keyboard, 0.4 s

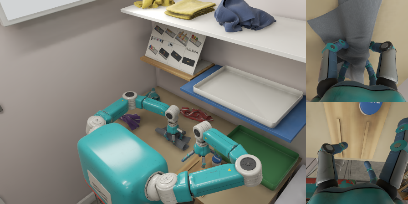R 165 1034 867, 0 100 -1, 5 -1 -100, 60, tips 0 -37 123, 96 0 109, 0 36 123, -96 0 108. L 35 1136 1138, 0 100 0, -3 0 -100, 52, tips 0 35 122, 32 0 123, 0 -31 122, -29 0 123. Base. Camera 1153, -5 59 80, 100 8 0

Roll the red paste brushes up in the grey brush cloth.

L> r16 x17
